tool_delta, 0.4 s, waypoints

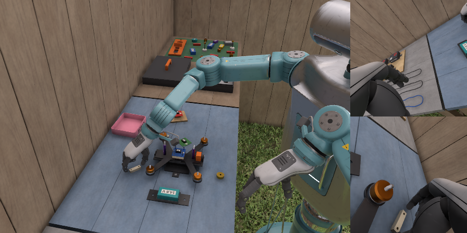R -136 721 765, -12 98 17, -83 0 -55, 32, tips 15 14 124, 15 80 126, 6 43 73. L 207 517 444, 0 100 0, 97 0 25, 96, tips 15 12 123, 21 -106 124, 4 -106 125. Base. Camera 744, 0 55 83, 100 -1 0

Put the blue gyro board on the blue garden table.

R496473424497506484499t500500500i500500500m500500501 L500500500
